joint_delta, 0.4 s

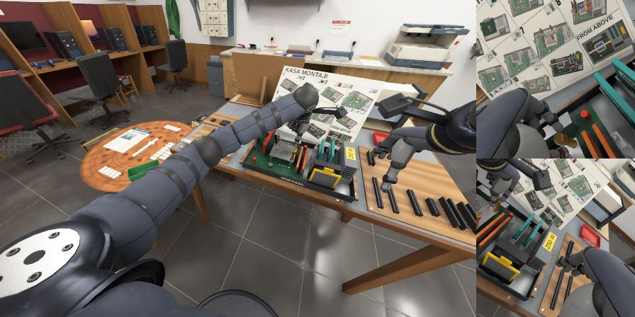R joints 105 47 -80 119 -105 92 -109, 499 -151 996, 0 0 -100, 100 0 0, 96, tips 15 -12 123, 21 106 124, 4 106 125, -13 107 122, -28 104 102. L joints 75 10 -55 70 35 -88 45, 697 48 890, 0 0 -100, -100 -2 0, 9, tips 13 -29 124, 19 -62 125, 7 -44 71, -10 -40 63, -21 -39 58. Torso joints 545. Base. Camera 125 36 1262, 66 32 -68, 44 -90 0

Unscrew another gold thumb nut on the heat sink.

R500500500499500500500500t500500500 L500500500499500501500491t495487499i505513498m500500499r500500500l500500500
